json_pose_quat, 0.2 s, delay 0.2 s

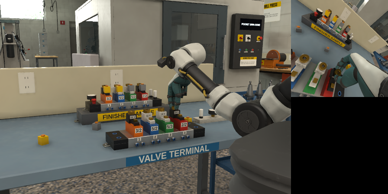R 602 -278 113, 1 1 -100, 88 -48 0, 17, tips 15 31 124, 24 63 126, 6 64 125, -10 43 55, -22 41 51. Base. Camera -50 490 323, 72 -67 -17, -68 -73 0
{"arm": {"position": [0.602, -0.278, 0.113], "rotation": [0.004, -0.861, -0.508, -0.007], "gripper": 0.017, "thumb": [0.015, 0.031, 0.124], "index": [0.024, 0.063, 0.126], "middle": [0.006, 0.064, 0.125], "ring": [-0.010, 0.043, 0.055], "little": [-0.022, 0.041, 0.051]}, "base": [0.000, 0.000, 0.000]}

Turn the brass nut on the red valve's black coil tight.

{"arm": {"position": [0.603, -0.277, 0.115], "rotation": [0.001, -0.996, -0.089, 0.000], "gripper": 0.002, "thumb": [0.018, 0.044, 0.120], "index": [0.022, 0.053, 0.123], "middle": [0.006, 0.057, 0.122], "little": [-0.021, 0.041, 0.051]}}
